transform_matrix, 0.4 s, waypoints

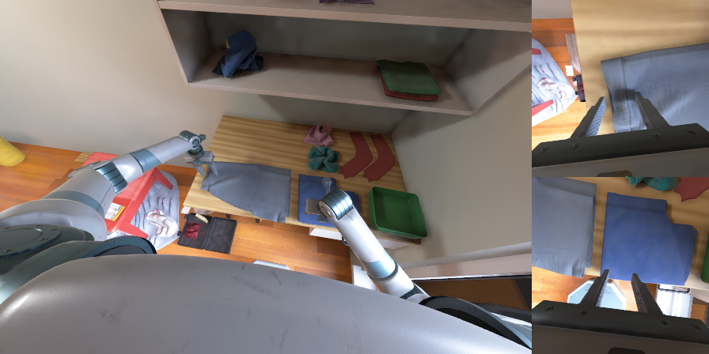R 422 -147 922, 26 0 -97, 0 -100 0, 50. L 593 414 820, 1 -6 -100, 10 -99 6, 66. Base. Head 10 58. Camera 123 13 1642, 52 9 -85, 17 -98 0
right matrix: 0.966 0.000 0.258 0.422 0.001 -1.000 -0.001 -0.147 0.258 0.001 -0.966 0.922; gripper: 0.050
left matrix: 0.995 0.103 0.007 0.593 0.104 -0.993 -0.060 0.414 0.001 0.061 -0.998 0.820; gripper: 0.066
base: 0.000 0.000 0.000
head: 0.174 1.013

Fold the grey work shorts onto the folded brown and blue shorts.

left matrix: 0.995 0.100 0.009 0.593 0.101 -0.993 -0.056 0.413 0.003 0.057 -0.998 0.814
